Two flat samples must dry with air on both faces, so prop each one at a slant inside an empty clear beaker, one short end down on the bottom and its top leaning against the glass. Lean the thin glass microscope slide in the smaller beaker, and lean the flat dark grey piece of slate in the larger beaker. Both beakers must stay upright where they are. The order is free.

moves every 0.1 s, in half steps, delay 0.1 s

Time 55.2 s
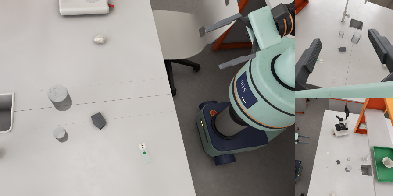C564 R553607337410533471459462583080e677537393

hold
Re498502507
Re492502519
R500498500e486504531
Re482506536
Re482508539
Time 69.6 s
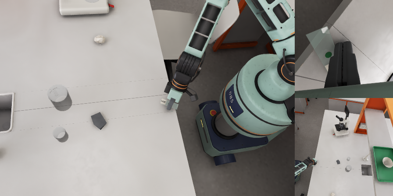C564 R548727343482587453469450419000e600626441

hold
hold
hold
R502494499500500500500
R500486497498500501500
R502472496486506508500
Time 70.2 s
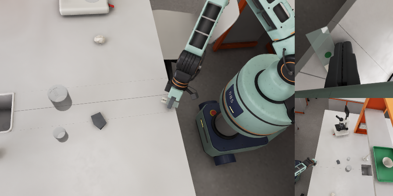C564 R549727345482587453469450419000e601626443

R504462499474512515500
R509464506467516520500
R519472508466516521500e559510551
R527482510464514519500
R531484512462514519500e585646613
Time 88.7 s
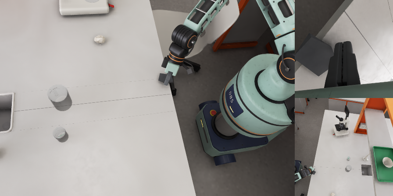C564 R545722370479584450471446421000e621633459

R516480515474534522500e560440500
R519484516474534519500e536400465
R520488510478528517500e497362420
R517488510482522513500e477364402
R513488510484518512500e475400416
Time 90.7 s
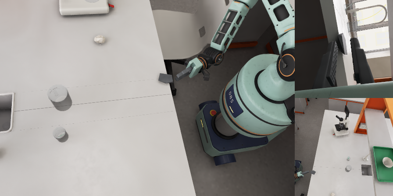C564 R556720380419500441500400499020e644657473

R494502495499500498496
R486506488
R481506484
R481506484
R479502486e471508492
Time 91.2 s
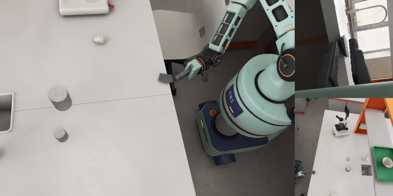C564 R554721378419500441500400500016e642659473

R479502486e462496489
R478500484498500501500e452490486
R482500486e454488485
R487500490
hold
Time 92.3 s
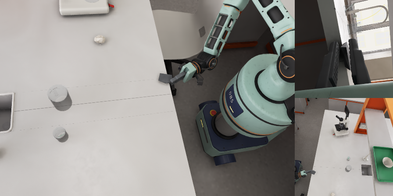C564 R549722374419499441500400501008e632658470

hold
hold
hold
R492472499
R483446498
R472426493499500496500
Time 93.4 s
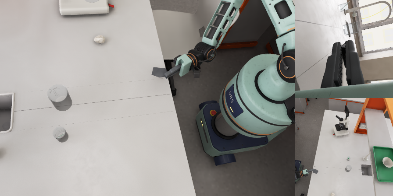C564 R538706372419508442487401503005e629641466

R424468479489502456500
R424470479489502456500
R427470480489504456500
R426470481489504456500
R424470479488506457500
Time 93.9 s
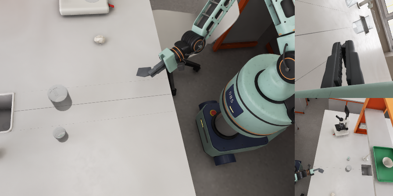C564 R521699368425530441455411512005e621625456

R423470481488508457500
R423470478486514458500
R423472478486518461500
R425472477485522464500
R424474479485526466500
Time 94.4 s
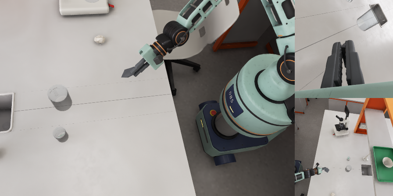C564 R502692362432548444430434528005e610617444

R427476480484530469500
R428480481484532472500
R431482482485534474500
R434482485486536475500
R437484483486538478500
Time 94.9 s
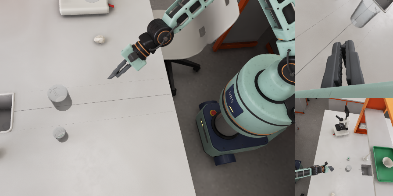C564 R486688358432557454427455552005e600607425

R438484484487540480500e468458391
R441486485488542481500e469466393
R440486487488542481500e469474393
R438484487487546480500e468480391
R434484482486548481500e467492397
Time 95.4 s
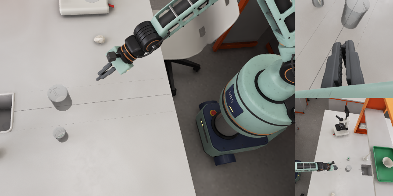C564 R475686356430562466438469572005e594602409

R444486485488544481500
R445488487487542482500e466520438
R445490484488542481500e462532453
R446490485487542482500e458542464
R446490485488540481500e454554469
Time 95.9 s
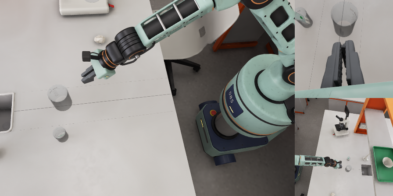C564 R462683352431570483462485591005e587603392

R449490486488538484500e454560472
R464494489492528489500e466548481
R482496496e482524489
hold
hold
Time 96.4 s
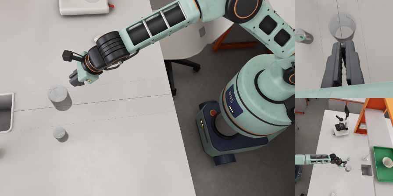C564 R454682349435576492481494598005e579614387

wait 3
R501498502
hold
hold
R472498493500496500500e476540501
R442500486500494500500e455582494
R418504484502492499500e439622479
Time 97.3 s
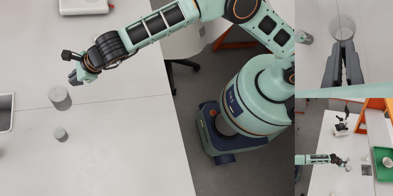C564 R450681349435576491480494598005e576619387

R416506485500494500500e439632456
R436506491500496500500
R458512494
R475508486500496503500e482556463
R482508489e484558472
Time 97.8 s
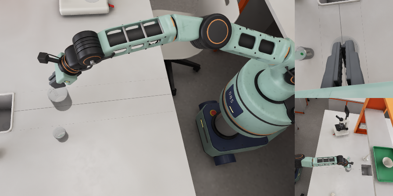C564 R437683346436576489476494597005e566641377

R484520499500498500500e489556478
R490532507e491542492
R495538506
R500544503
R501548502
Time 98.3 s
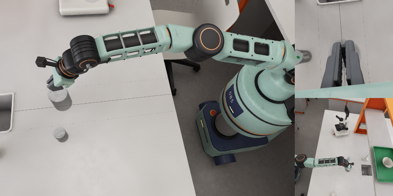C564 R434689346436576488475494597005e565649375

R503550500
R503550500
R503550500
R503552500
R502552499
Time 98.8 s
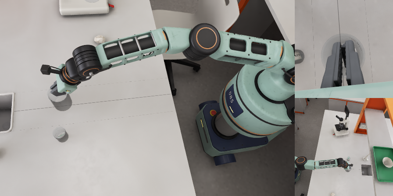C564 R435700346436576488475494597005e564653379

R502542499
R502524499
R501508502
hold
hold
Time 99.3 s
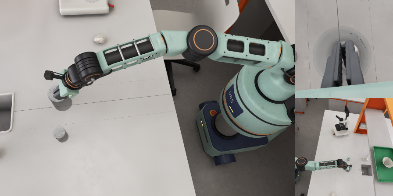C564 R435707346436576488475494597005e564657380

hold
R500506497500502500500
R496512495
R496516495
R498512497
R500508500500500503500
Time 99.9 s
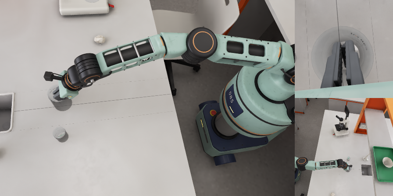C564 R434710346436576489476494597005e563659379

R500508500
hold
R502502499500500500500
hold
hold
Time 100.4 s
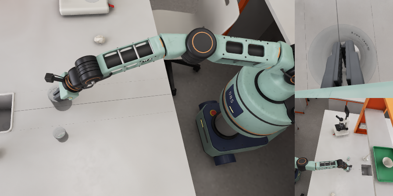C564 R434711346435575489476494597005e564659380

R500498500
hold
hold
R500500500e502492496
R500500500500500500510
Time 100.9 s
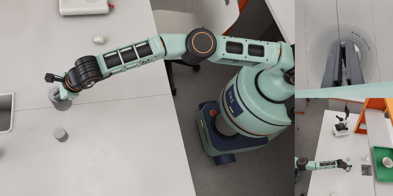C564 R434711346436576489476494597005e564659379

R500500500500500500505
hold
hold
hold
hold
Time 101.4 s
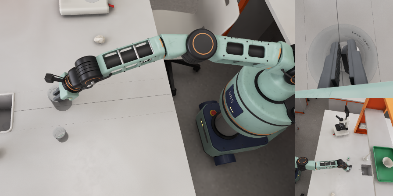C564 R434711346436576489476494597011e564658379

R500498500
R501492502
R503484500
R503478500
R503476500
R504474499
R507466502
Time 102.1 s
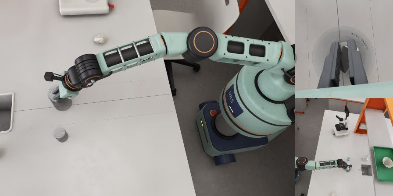C564 R434708346436576489476494597011e564657379

R512454503
R521444504
R539436506502498499500
R558434507502498496500
R576436511504496495500e535406576
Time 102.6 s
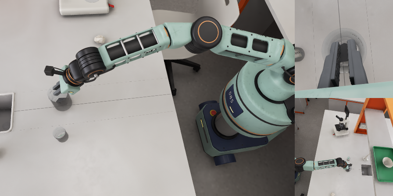C564 R438699346436576489476494597011e565649386

R586438511504496495540
R591440511504494495540
R587444512505496494540
R562462509504496495540
R531480502502498496540
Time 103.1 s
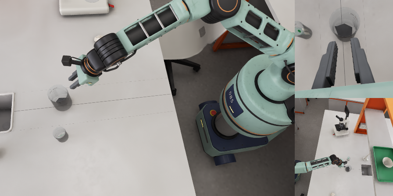C564 R456685349438578489473492596032e574629402

R507496500500500497529
R500500500499500498500
hold
hold
hold
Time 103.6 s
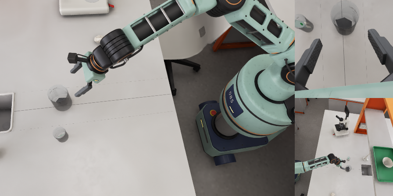C564 R459683349440579489472492596080e576626404

hold
hold
hold
hold
hold
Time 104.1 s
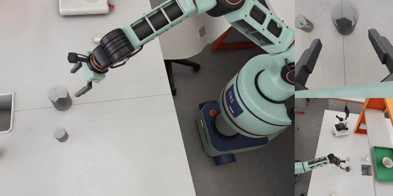C564 R459683349440579489472492596080e576626404

hold
hold
hold
hold
hold
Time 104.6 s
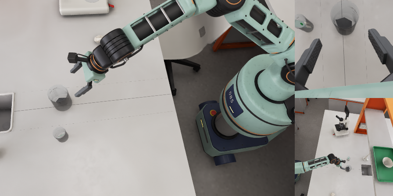C564 R459683349440579489472492596080e576626404

done
